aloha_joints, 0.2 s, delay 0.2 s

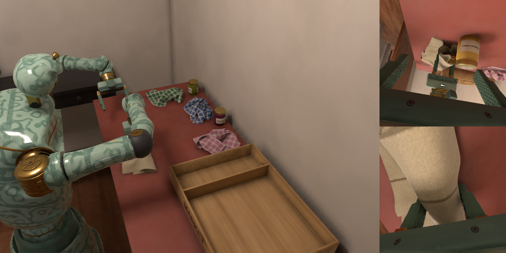R joints 111 5 -96 93 -117 102 -34, 469 44 24, 1 -1 -100, 100 0 1, 52. L joints 96 89 -78 122 153 -74 -41, 420 260 111, 7 -76 -64, 100 9 1, 110. Torso joints 197. Base. Camera 308 -1020 906, 28 75 -60, 93 -35 -1
[1.672, 1.550, -1.368, 2.138, 2.678, -1.286, -0.715, 1.00, 1.929, 0.085, -1.682, 1.623, -2.041, 1.772, -0.595, 0.47, 0.197, 0.000, 0.000, 0.000]

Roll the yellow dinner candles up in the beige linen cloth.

[1.671, 1.550, -1.368, 2.138, 2.678, -1.286, -0.716, 1.00, 1.920, 0.083, -1.689, 1.617, -2.046, 1.763, -0.593, 0.41, 0.197, 0.000, 0.000, 0.000]
